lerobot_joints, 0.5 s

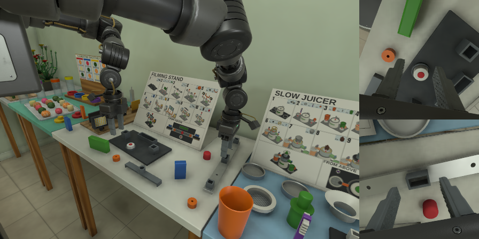R joints 83 14 -126 51 -55 16 25, 635 -255 63, 0 0 -100, -94 -34 0, 58. L joints 82 8 -115 118 -70 -19 140, 353 80 101, 0 -1 -100, 85 52 0, 42. Torso joints 847. Base. Camera 109 -587 448, 60 69 -41, 76 -64 2
{"right_j1.pos": 82.5, "right_j2.pos": 13.8, "right_j3.pos": -125.7, "right_j4.pos": 51.4, "right_j5.pos": -55.1, "right_j6.pos": 16.0, "right_j7.pos": 25.5, "right_grip.pos": 53, "left_j1.pos": 81.9, "left_j2.pos": 7.8, "left_j3.pos": -114.6, "left_j4.pos": 118.2, "left_j5.pos": -70.2, "left_j6.pos": -19.4, "left_j7.pos": 140.0, "left_grip.pos": 39, "t1.pos": 846.8, "forward.pos": 0.0, "left.pos": 0.0, "turn_left.pos": 0.0}

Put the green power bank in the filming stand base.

{"right_j1.pos": 82.6, "right_j2.pos": 13.8, "right_j3.pos": -125.7, "right_j4.pos": 51.6, "right_j5.pos": -55.1, "right_j6.pos": 15.9, "right_j7.pos": 25.5, "right_grip.pos": 53, "left_j1.pos": 80.9, "left_j2.pos": 10.5, "left_j3.pos": -122.0, "left_j4.pos": 132.0, "left_j5.pos": -69.4, "left_j6.pos": -28.7, "left_j7.pos": 143.0, "left_grip.pos": 39, "t1.pos": 845.8, "forward.pos": 0.0, "left.pos": 0.0, "turn_left.pos": 0.0}
